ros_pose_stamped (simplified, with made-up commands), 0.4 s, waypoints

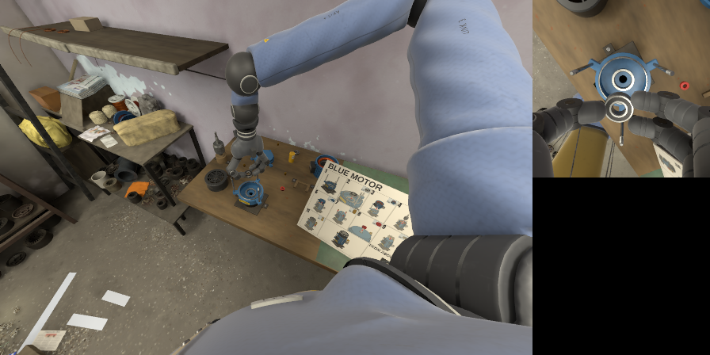R 594 -126 190, 0 3 -100, 19 -98 -3, 24, tips 0 -28 159, 15 19 161, -15 19 160. Base. Head -20 49. Camera 130 -30 712, 61 -22 -76, -34 -94 0
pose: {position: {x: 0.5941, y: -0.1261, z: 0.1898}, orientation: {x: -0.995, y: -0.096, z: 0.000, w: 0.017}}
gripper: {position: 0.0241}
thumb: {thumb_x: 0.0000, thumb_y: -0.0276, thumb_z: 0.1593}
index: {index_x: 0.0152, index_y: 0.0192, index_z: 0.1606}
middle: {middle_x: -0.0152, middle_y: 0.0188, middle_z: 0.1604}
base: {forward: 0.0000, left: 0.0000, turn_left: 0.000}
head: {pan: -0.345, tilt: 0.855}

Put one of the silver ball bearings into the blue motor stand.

pose: {position: {x: 0.5966, y: -0.1266, z: 0.1319}, orientation: {x: -0.995, y: -0.096, z: 0.001, w: 0.039}}
gripper: {position: 0.0092}
thumb: {thumb_x: 0.0000, thumb_y: -0.0188, thumb_z: 0.1555}
index: {index_x: 0.0152, index_y: 0.0117, index_z: 0.1573}
middle: {middle_x: -0.0152, middle_y: 0.0115, middle_z: 0.1571}
head: {pan: -0.343, tilt: 0.853}
